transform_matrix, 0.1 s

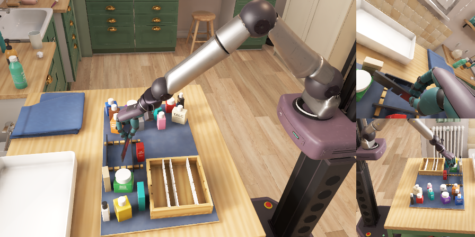R 708 -70 140, 4 -1 -100, 97 -25 4, 0, tips 15 38 124, 24 53 125, 6 53 125, -10 40 57, -21 40 52. Base. Camera 708 745 872, -17 -76 -63, -98 17 6
matrix: 0.251 0.967 0.038 0.708 0.968 -0.251 -0.006 -0.070 0.004 0.038 -0.999 0.140; gripper: 0.000; thumb: 0.015 0.038 0.124; index: 0.024 0.053 0.125; middle: 0.006 0.053 0.125; ring: -0.010 0.040 0.057; little: -0.021 0.040 0.052
base: 0.000 0.000 0.000

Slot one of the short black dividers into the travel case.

matrix: 0.470 0.882 0.033 0.679 0.882 -0.470 -0.024 -0.042 -0.005 0.041 -0.999 0.149; thumb: 0.016 0.048 0.120; index: 0.022 0.049 0.123; middle: 0.006 0.049 0.123; little: -0.021 0.040 0.051
